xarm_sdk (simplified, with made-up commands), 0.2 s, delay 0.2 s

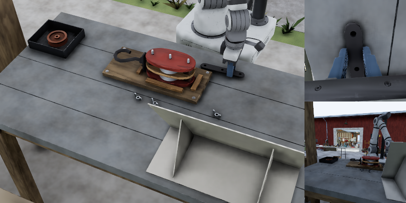R 307 206 841, 0 0 -100, 99 17 0, 25. Base. Camera 1413 615 1932, -56 -39 -73, -53 84 -4
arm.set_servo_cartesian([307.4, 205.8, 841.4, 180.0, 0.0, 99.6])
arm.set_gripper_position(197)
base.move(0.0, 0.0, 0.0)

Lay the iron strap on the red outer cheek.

arm.set_servo_cartesian([307.7, 205.5, 913.5, 179.9, 0.1, 99.6])
arm.set_gripper_position(101)
base.move(-0.2, 0.0, 0.0)
